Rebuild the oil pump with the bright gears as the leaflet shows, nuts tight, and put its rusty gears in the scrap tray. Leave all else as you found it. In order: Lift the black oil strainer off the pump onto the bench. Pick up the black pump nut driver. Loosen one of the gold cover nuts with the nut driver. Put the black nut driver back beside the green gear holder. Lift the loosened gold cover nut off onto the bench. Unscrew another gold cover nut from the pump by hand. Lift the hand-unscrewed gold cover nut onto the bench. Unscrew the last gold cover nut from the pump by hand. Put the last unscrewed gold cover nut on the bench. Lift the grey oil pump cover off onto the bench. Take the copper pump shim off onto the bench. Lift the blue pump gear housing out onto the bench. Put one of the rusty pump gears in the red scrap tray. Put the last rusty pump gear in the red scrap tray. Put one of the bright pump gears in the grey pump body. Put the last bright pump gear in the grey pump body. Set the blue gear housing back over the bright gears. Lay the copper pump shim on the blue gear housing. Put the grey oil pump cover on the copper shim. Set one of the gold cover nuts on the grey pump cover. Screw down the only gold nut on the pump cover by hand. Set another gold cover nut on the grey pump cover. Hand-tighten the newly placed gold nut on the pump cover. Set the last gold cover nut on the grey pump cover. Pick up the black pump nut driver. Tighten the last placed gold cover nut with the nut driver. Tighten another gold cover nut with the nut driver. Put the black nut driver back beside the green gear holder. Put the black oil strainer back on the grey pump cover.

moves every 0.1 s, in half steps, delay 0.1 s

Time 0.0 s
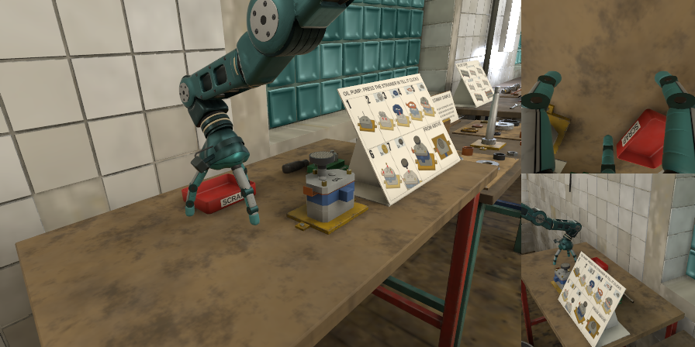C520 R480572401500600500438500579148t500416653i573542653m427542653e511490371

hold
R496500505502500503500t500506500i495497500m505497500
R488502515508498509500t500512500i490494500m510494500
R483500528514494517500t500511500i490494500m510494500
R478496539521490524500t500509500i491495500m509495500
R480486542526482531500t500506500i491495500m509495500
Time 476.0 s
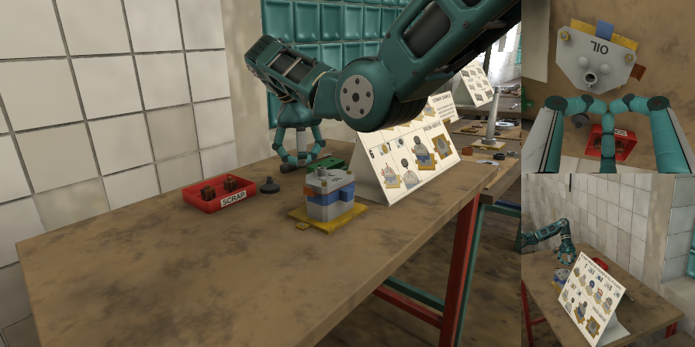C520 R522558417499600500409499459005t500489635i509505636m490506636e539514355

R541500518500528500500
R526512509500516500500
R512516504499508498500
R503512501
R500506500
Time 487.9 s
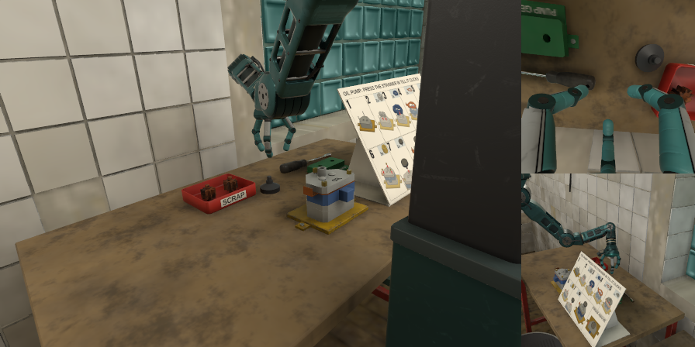C520 R509567482499600500403499474068t500457652i536521652m463521652e513518415

R568522536502516499500
R555522528502512499500
R541524521502510499500
R522522511
R507518503
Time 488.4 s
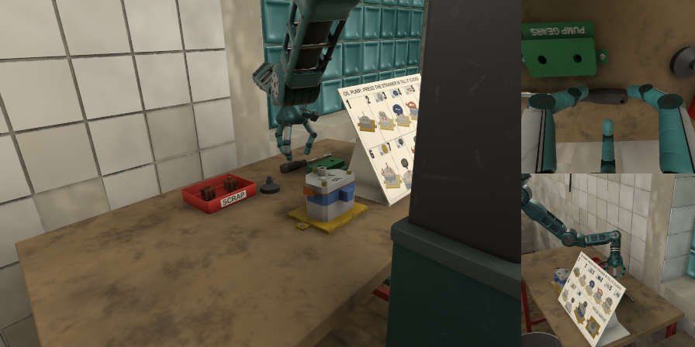C520 R522573488500600500401500485068t500457652i536521652m463521652e519514421

R500510500
R500506500
hold
hold
R500500500
hold
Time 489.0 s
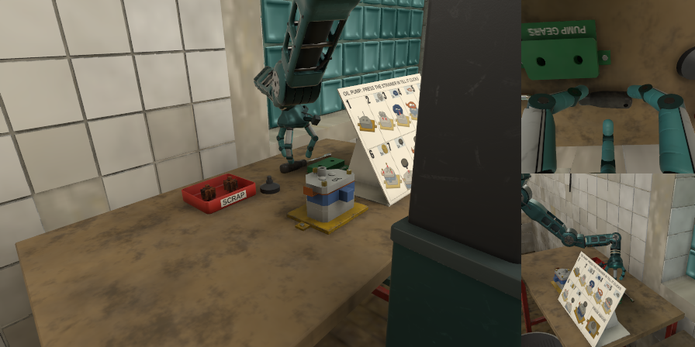C520 R522574488500600501401500485068t500457652i536521652m463521652e519514421

hold
R493506500500502500500
R489514502500504500500
R489522502
R494528502
R497530499
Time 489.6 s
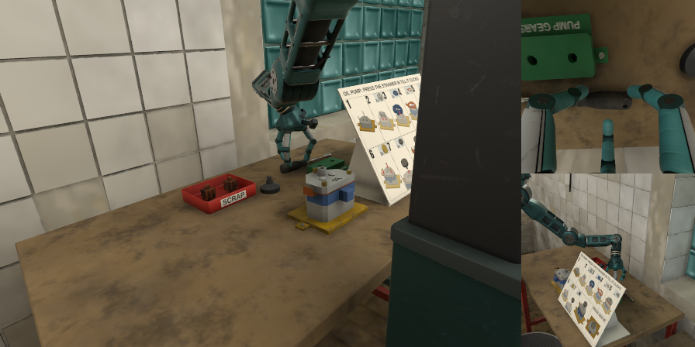C520 R521578489500600501401500486068t500457652i536521652m463521652e518513422

R498526501t500503500i498499500m502499500
R500520500t500508500i493496500m507496500
R500514500t500512500i490494500m510494500
Rt500511500i490494500m510494500
Rt500504499i495497499m505497499
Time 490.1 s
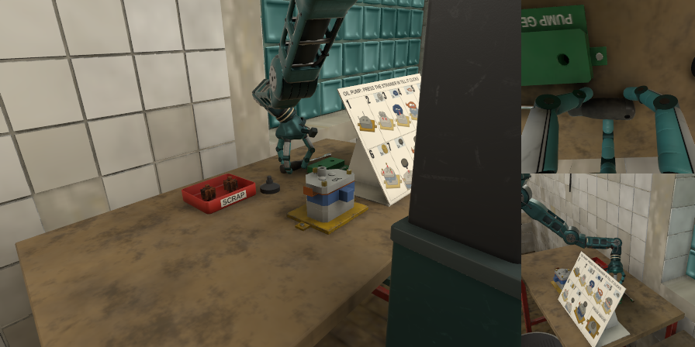C520 R521583489500600501401500486047t500469652i528516652m472516652e517511423

Rt500514495i482490493m518490493
Rt500522490i473484485m528484485
Rt500531485i465480477m536479476
Rt500527486i468482478m537479475
Rt500523488m538478474
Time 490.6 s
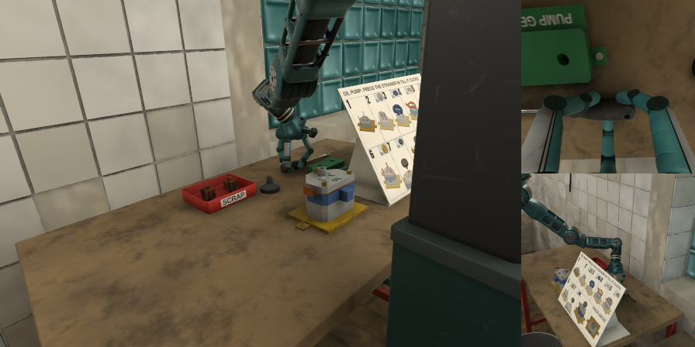C520 R521583489500600501401500486031t500479649i519511650m474515651e517511423

Rm537479476
Rt500520490i470484480
Ri470485480
R500492500i470485480
R500478500i470485479
R498468504501502502500i470486479m537479475
R496462508506502501500i470486480
R484462516516506502500i470487480m538479475
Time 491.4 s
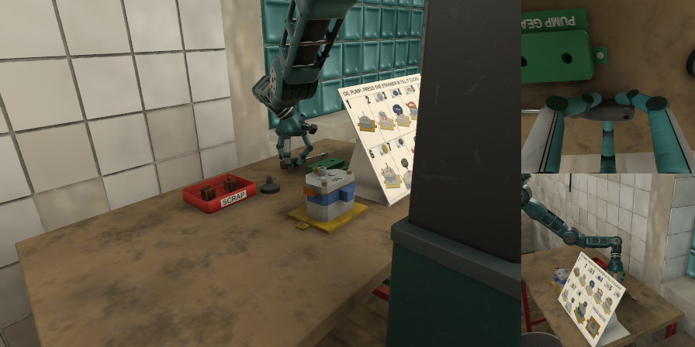C520 R520579489499600501401499487031t500480649i518511649m474515651e518512422

R470464523527510504500i470487481m538479475
R454462529539516507500i470488481m538479475
R446456532547522509500t499519490i469488481m538479475
R445452530551528511500t499519490i469488481m538479475
R451450528549532512500t499519490i469489481m538479475
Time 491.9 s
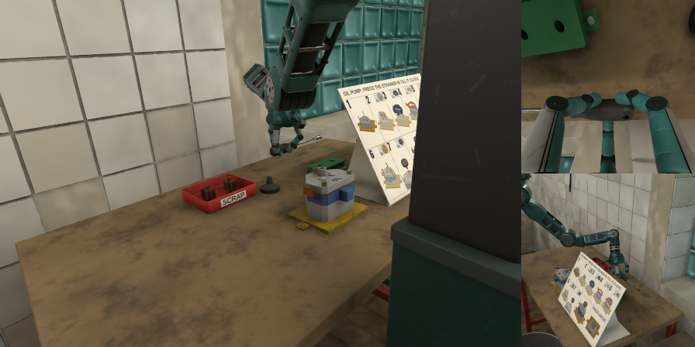C520 R511568497496595531400496500031t500480649i518511649m474515651e514518415

R462450526548536513500t499519490i469489480m538479474
R471450522546538515500t499519490i469489481m538479474
R477450520546538517500t499518490i469489481m538479474
R484448516544538518500t499518490i469490481m538479474
R492448513544540518500t499518491i469490481m538479474
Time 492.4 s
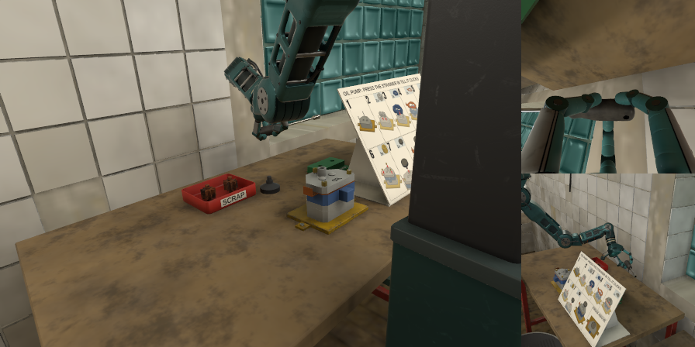C520 R502555504502574568406478527031t500480649i518511649m474515651e510521410

R494446509544540518500t499518491i469490481m539479474
R501448504541540518500t499518491i469491481m539479474
R503448501541540518500t499518491i469491482m539479474
R507448496542540520500t499518491i469491482m539479474
R508448490542538520500t499517491i469491481m539479473
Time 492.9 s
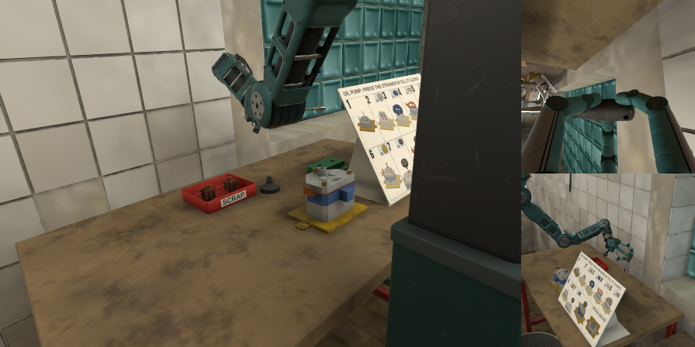C520 R502541506520546587425450543031t500479649i518511649m474515651e507523407

R510448486542538520500t499517491i469492481m539479473
R512448482543540521500t499517491i469492482m539479473
R513450477543540521500t499517491i469492482m539479473
R513452472543538521500t499517492i469492482m539479473
R511456466543538521500t499517492i469493482m539479473
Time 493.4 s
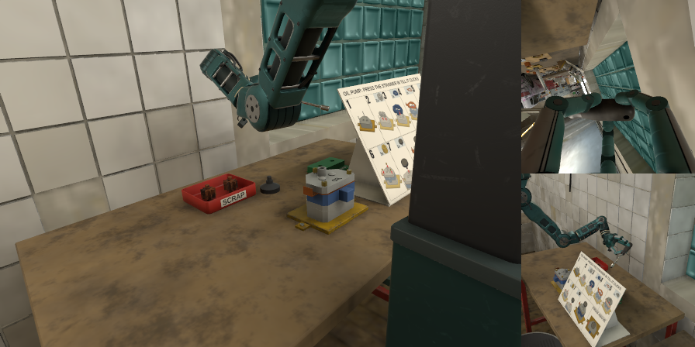C520 R506527501544518588452422540031t500479649i518511649m474515651e504523404

R510458462542538522500t499516492i469493482m539479473
R510462457542538522500t499516492i469493483m539479473
R509464456543536524500t499516492i469493483m539479473
R505468451545536523500t499516492i469494483m539479473
R502470446545536523500t499516492i469494482m539479472
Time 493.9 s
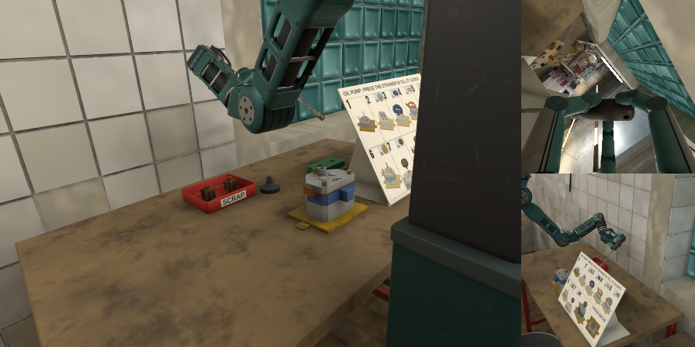C520 R509516491570499572481403518031t500479650i518511649m474515651e501523402

R497474442543534524500t499516492i469494482m539479472
R491476441544534526500t499516492i469494482m539479472
R485480438545532527500t499515492i469495483m539479472
R478484435545530527500t499515492i469495483m539479472
R469486436541528528500t499515493i469495483m539480472
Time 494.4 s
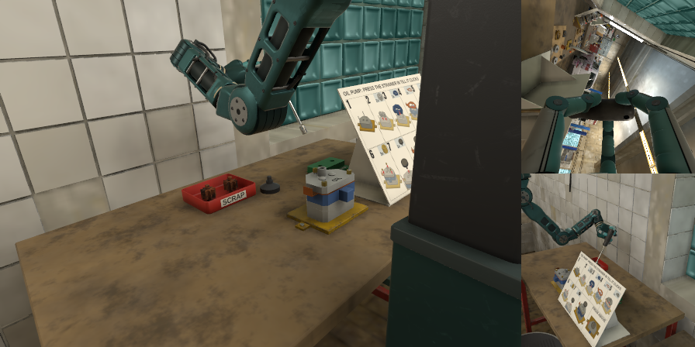C520 R507510475588494546503402481031t500479649i518511649m474515651e497523399

R458488439538524527500t499515493i469496483m539480472
R456490445534518525500t499515493i469496483m539480472
R457492454528512520500t499515493i469496483m539480472
R463492467519506514500t498514493i469496483m540480472
R473494477511504509500t498514493i469497483m540480471
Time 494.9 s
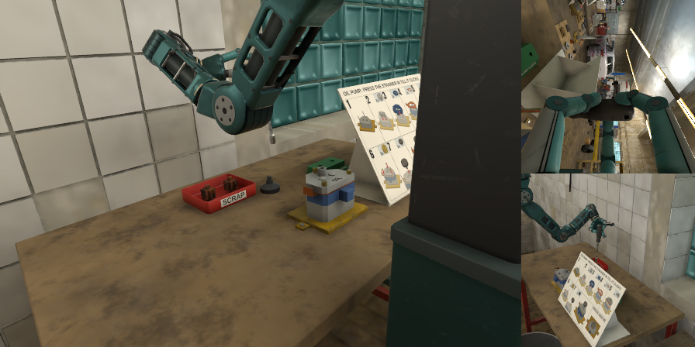C520 R497508460595503530518415451031t500479650i518511649m474515651e490521395

R485498488506502505500t498514493i469497483m540480471
Rt498514494i469497484m540480472
R500500500t498514494i469497484m540480472
Rt498514493i469497484m540480471
Rt498514493i469497484m540480471
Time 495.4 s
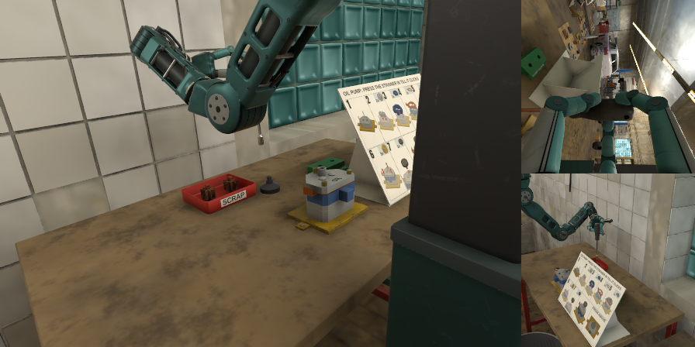C520 R494508458595505530520417448031t500479650i518511649m474515651e489520395

Rt498514493i469497484m540480471 B497500500
Rt498514493i469497484m540480471 B489500500
Rt498514493i469497484m540480471 B477500500
Rt498514493i469497484m540480471 B465500500
Rt498514494i470497485m540480471 B454500500
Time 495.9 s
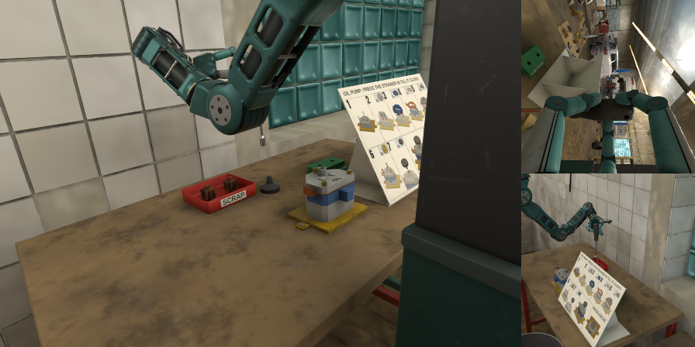C520 R497508454595504530520417448031t500479650i518511649m474515651e493520388

Rt498513494i470497485m540480471 B444500500
Rt498513494i470497485m540480471 B437500500
Rt498514494i470497485m540480471 B433500500
Rt498514494i470497485m540480471 B431500500
Rt498514494i470497485m540480471 B430500500
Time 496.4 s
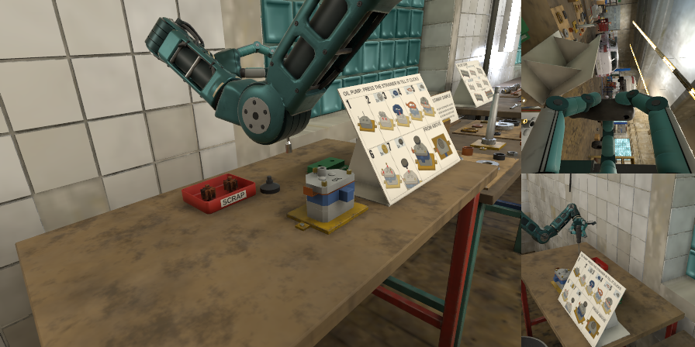C520 R515508428595505530520417448031t500479650i518511649m474515651e511520362

Rt498514494i470497485m540480471 B433500500
Rt498514493i470497485m540480471 B438500500
R498500501t498514493i470497485m540480471 B446500500
Rt498514493i470497485m540480470 B455500500
Rt498513493i470497485m540480470 B466500500
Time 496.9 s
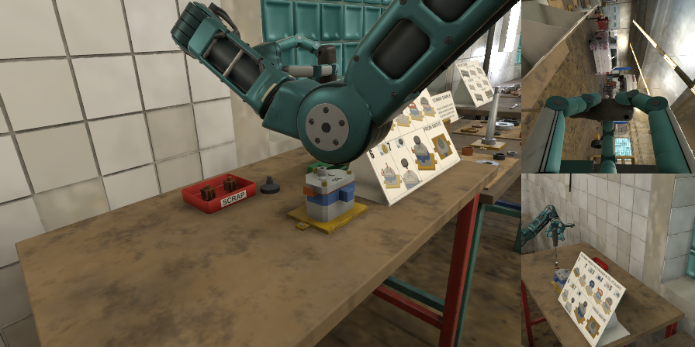C520 R533507402595505530520417448031t500479650i518511649m474515651e528520337

Rt498513494i470497485m541480471 B478500500
Rt498513494i470497485m540481471
Rt498513494i470497485m540481471
Rt498513494i470497485m541481471
Rt498513494i470497485m541481471
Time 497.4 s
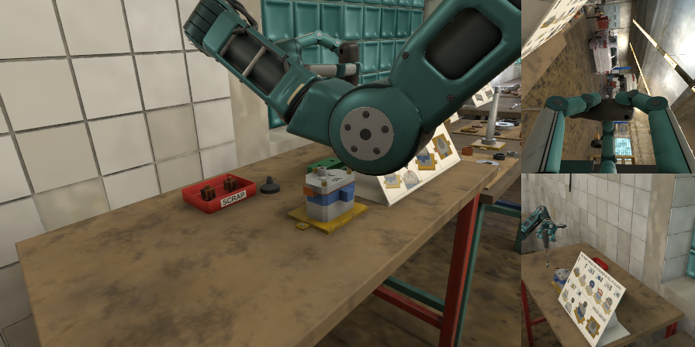C520 R537508396595505530520417448031t500479650i518511649m474515651e531520333

Rt498513494i470497485m541481471
Rt498513494i470497485m541481471
Rt498513493i470497485m541481470
Rt498513493i470497485m541481470
Rt498513494i470497485m541481470
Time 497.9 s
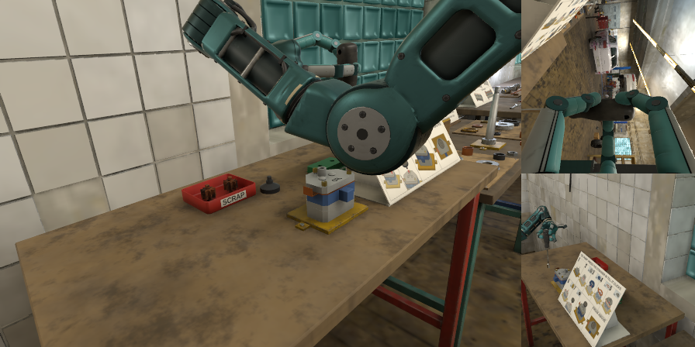C520 R537508396595505530520417448031t500479650i518511649m474515651e531520333

Rt498513494i470497485m541481470
Rt498513494i470497485m541481470
R499498506t498513494i470497485m541481470
R495496518499502498500t498513494i470497485m541481470
R488494535t498513494i470497485m541481470
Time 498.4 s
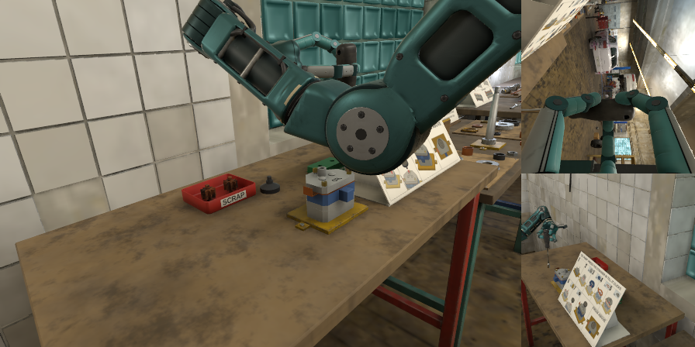C520 R537508397595504530520417448031t500479650i518511649m474515651e531519334

R479494551503500501500t498513494i470497485m541481470
R472498565508498504500t498513494i470497485m541481470
R467504573510498508500t498513494i470497485m541481470
R467506573508496509500t498513494i470497485m541481470
R470506569502496506500t498513494i470497485m541481470
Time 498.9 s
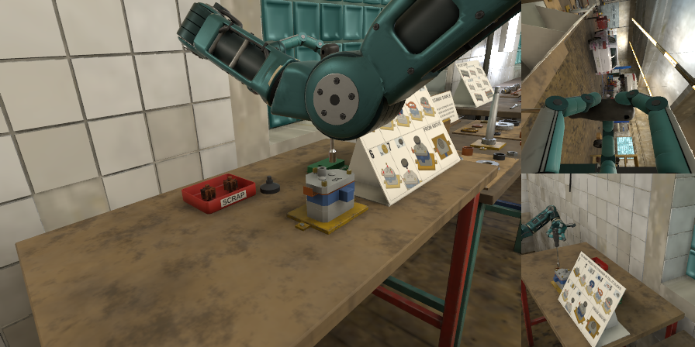C520 R530507412595505529522420444031t500479650i518511649m474515651e525508343

R478506556496498501500t498513494i470497485m541481470
R487508538492498496500t498513494i470497485m541481470
R494512519491498494500t498513494i470497485m541481470
R499514506t498513494i470497485m541481470
R500512500t498513494i470497485m541481469
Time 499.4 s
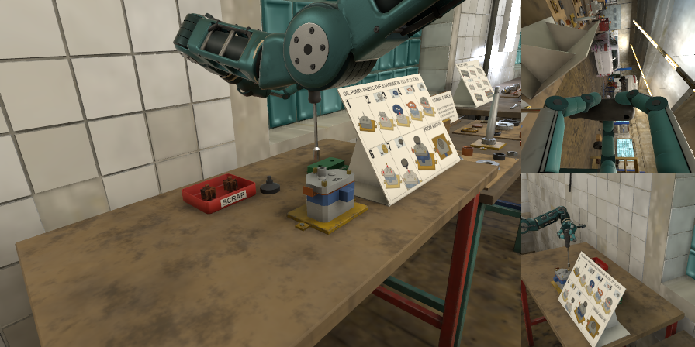C520 R526510422595505530521417448031t500479650i518511649m474515651e522499350

R500508500t498513494i470497485m541481469
R500504500t498513494i470497485m541481469
Rt498513494i470497485m541481470
Rt498513494i470497485m541481470
Rt498513494i470497485m541481470
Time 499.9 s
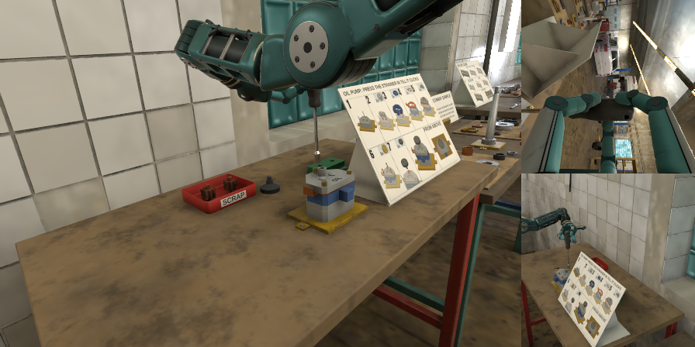C520 R526511422595505530521417448031t500479650i518511649m474515651e522500349

Rt498513494i470497485m541481470
Rt498513494i470497485m541481470
Rt498513494i470497485m541481470
R500500500501504502500t498513494i470497485m541481470
R502498499501512504500t498513494i470497485m541481470
R502500499499514506500t498513495i470497485m541481470
R502504499t498513495i470497485m541481470
R500508500t498513494i470497485m541481470
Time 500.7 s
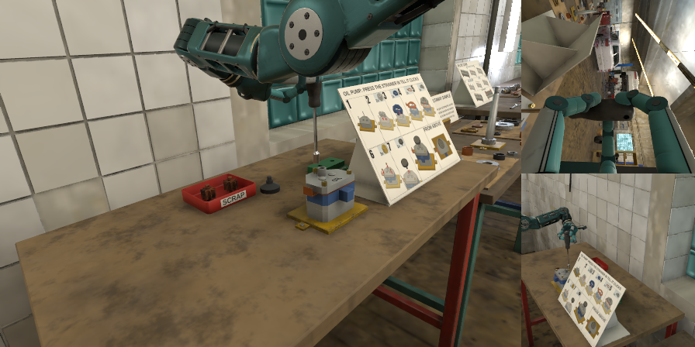C520 R527512422597508524519418446031t500479650i518511649m474515651e521495352

R500508500t498513494i470497485m541482470
Rt498513494i470497485m541482470
R500504500t498513494i470497485m541482470
Rt498513494i470497485m541482470
R500502500t498513494i470497485m541482470
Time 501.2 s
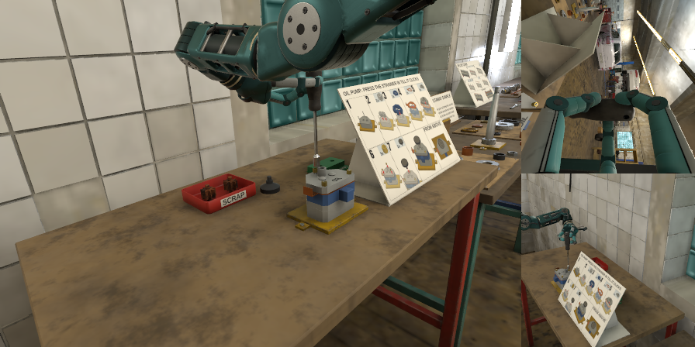C520 R527514422597508524520418447031t500479650i518511649m474515651e521495352

Rt498513494i470497485m541482470
Rt498513494i470497485m542482470
Rt498513494i470497485m542482470
Rt498513494i470497485m542482470
Rt498513494i470497485m542482470
R500500500501494502500t498513494i470497485m542482470
R501500497499478503500t498513494i470497485m542482470
R500500493499466503500t498513494i470497485m542482470
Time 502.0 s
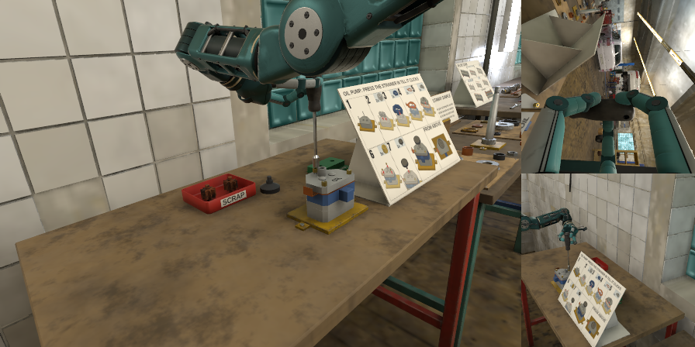C520 R526514422595509530524418448031t500479650i518511649m474515651e522500350

R502498489499462503500t498513494i470497485m542482470
R502498492501454502500t498513494i470497485m542482470
R502498492500442500500t498513494i470497485m542482470
R502500492502432499500t498513494i470497485m542482470
R503498491502422499500t498513494i470497485m542482470
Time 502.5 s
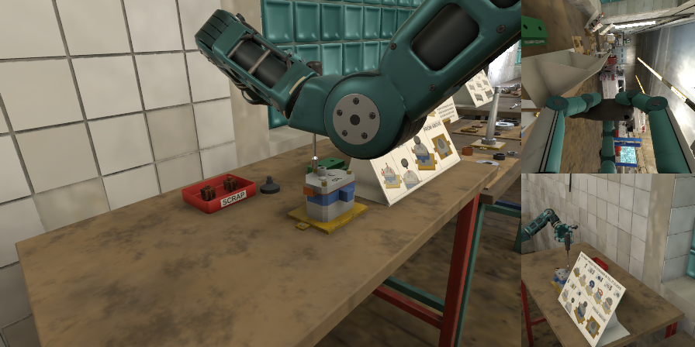C520 R526514421572511569546419465031t500479650i518511649m474515651e536522334

R508498490502416499500t498513494i470497485m542482470
R510496490502414499500t498513494i470497485m542482470
R510496493502414499500t498513494i470497485m542482470
R508498494500412500500t498513494i470497485m542482470
R509498496500412500500t498513494i470497485m542482470
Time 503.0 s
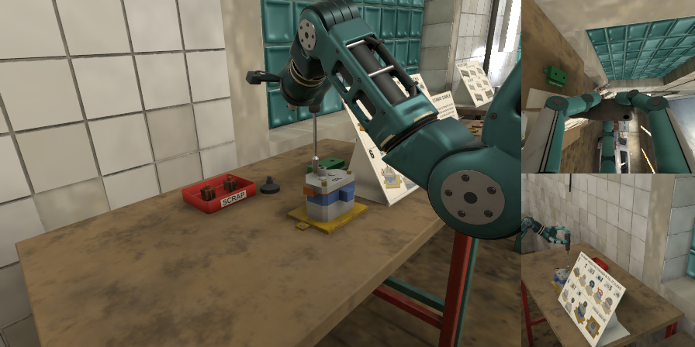C520 R526514420505511599558419506031t500479650i518511650m474515651e560536321

R509498496500412500500t498513494i470497485m542482470
R511498498502412499500t498513494i470497485m542482470
R510498500500410500500t498513494i470497485m542482470
R511498505500412500500t498513494i470497485m542482470
R512498507500418500500t498513494i470497485m542482470
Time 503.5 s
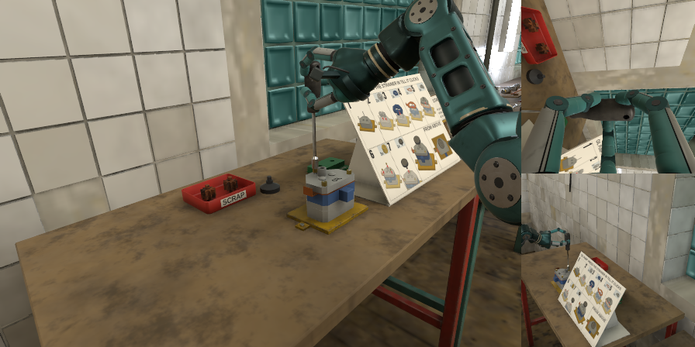C520 R526514418434510574537418544031t500479650i518511650m474515651e573534331

R511500505500434500500t498513494i470497485m542482470
R506504501500464500500t498513494i470497485m542482470
R499510498500498500500t498513494i470497485m542482470
R492510496499534498500t498513493i470497485m542482470
R489508495499560498500t498513494i470497485m542482470
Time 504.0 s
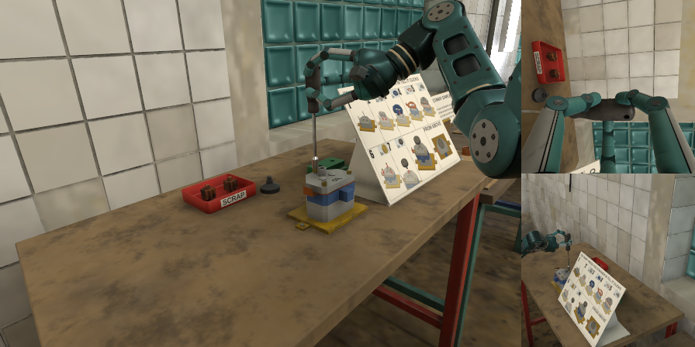C520 R527514418420509559528418550031t500479650i519511650m474515651e576531338

R487508499497578499500t498513494i470496485m542482470
R487510502497588499500t498513494i470496485m542482470
R489510502497592499500t498513494i470496485m542482470
R492510503497590499500t498513494i469496485m542482470
R491510504498590501500t498513494i469496484m542482470
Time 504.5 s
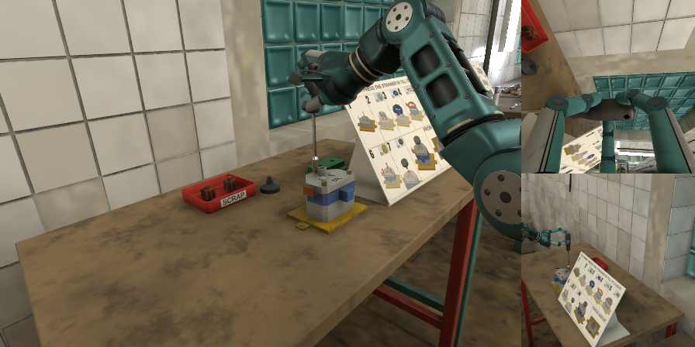C520 R525515419479510597554418520031t500479650i519511650m474515651e566537320

R490508507498590501500t498513494i469496484m542482470
R491508508498590501500t498513494i469496484m542482470
R493508507498590501500t498513494i469496484m542482470
R493508507500590500500t498513494i469496484m542482470
R493508507500588500500t498512494i469496484m542482470
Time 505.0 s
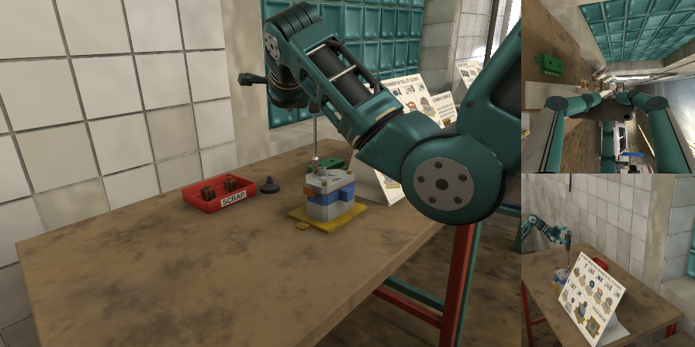C520 R526515421553509584552418476031t500479650i519511650m474515651e544529328

R496508508498582501500t498512494i469496484m542482470
R498508508498574501500t498512494i469496484m542483470
R500506507498562501500t498512494i469496484m542483470
R499506506499552503500t498512494i469496484m542483470
R499506506501544502500t498513494i469496484m542483470
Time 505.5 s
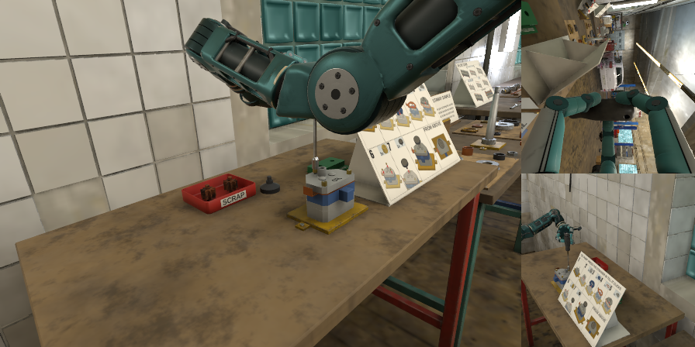C520 R527515422591509539529418451032t500479650i519511650m474515650e526507345

R501504504501536502500t498513494i469496484m542483470
R501498502t498512494i469496484m542483470
R499492498499496503500t498512494i469496484m542483470
R498492497499474503500t498513494i469496484m542483470
R499494491500460500500t498513494i470496484m542483470
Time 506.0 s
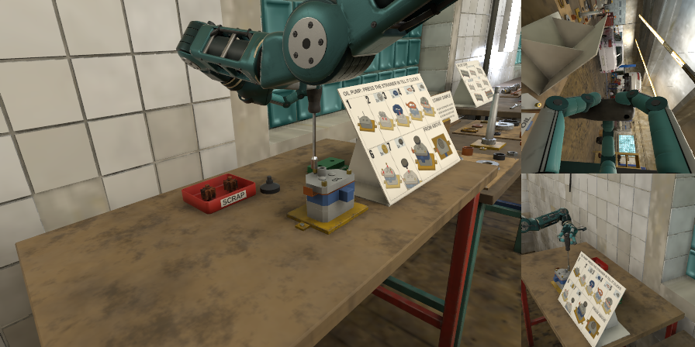C520 R527514422594510532526418449031t500479650i519511650m474515650e523502348

R500498490502450499500t498513494i470496484m542483470
R500498490502440499500t498513494i470496484m542483470
R502498492500434500500t498513494i469496484m542483470
R504498492500426500500t498513494i469496484m542483470
R507498493502420499500t498513494i469496484m542483470
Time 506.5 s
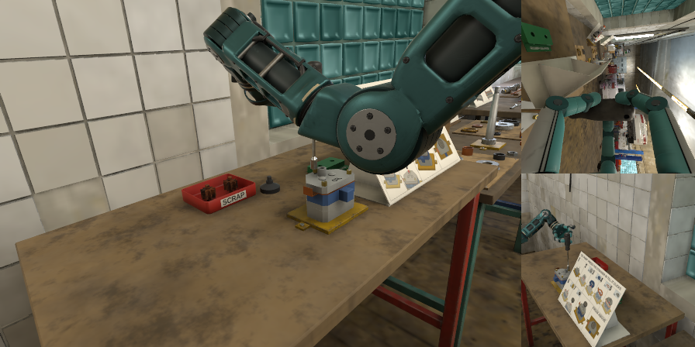C520 R526514421564511576549418470031t500479650i519511650m474515650e539525332

R508498490502414499500t498513494i469496484m542483470
R508496490502414499500t498513494i469496484m542483470
R509496492502414499500t498513494i469496484m542483470
R509498496500414500500t498513494i469496484m542483470
R511498498500412500500t498513494i469496484m542483470
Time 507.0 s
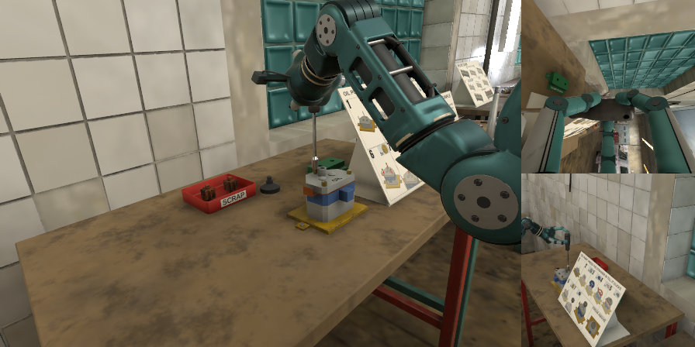C520 R526514419494511599557418512031t500479650i518511650m474515650e562537320

R512498499500412500500t498513494i470496484m542483470
R513498501501412502500t498513494i470496484m542483470
R511498502500414500500t498513494i469496484m542483470
R511498505500418500500t498513494i469496484m542483470
R510498508500426500500t498513494i469496484m542483470
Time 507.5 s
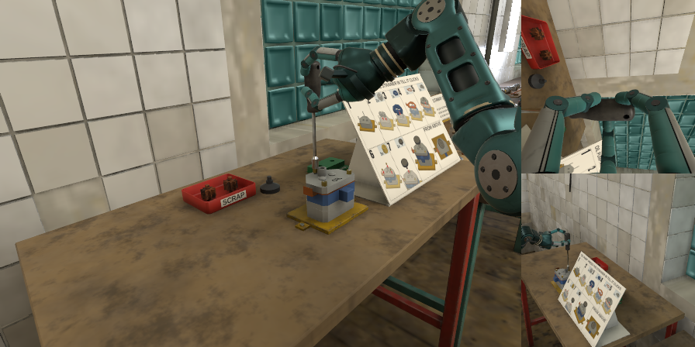C520 R526514418428510568534418547031t500479650i518511650m474515650e574533333

R508502504500452500500t498513494i469496484m542483470
R503508501500484500500t498513494i469496484m542483470
R496512498499522498500t498513494i469496484m542483470
R492508496499552498500t498512494i469496484m542483471
R488510496498572497500t498512494i469496484m542483471
